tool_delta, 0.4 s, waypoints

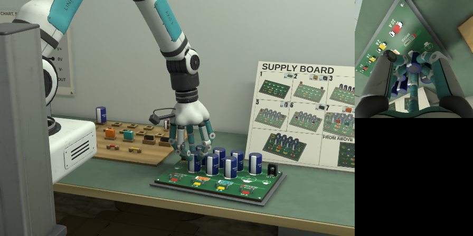R 38 545 1432, 11 99 -4, 53 -2 85, 33, tips 0 -24 144, 23 -8 145, 15 20 146, -15 21 146, -23 -8 145. Base. Camera 607, 0 30 96, 100 1 0

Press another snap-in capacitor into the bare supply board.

R525512459499502506501t500498501i503499500m501502500r499501501l498500500 B500500500
